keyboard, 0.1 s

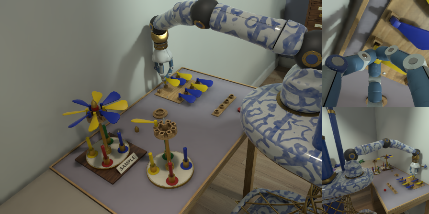R -55 698 1189, 0 100 -1, 78 0 -62, 2, tips 0 -6 146, 9 3 147, -10 5 147. Base. Camera 761, -6 59 81, 99 10 0

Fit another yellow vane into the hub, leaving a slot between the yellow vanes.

> r7 s8 q1 x2
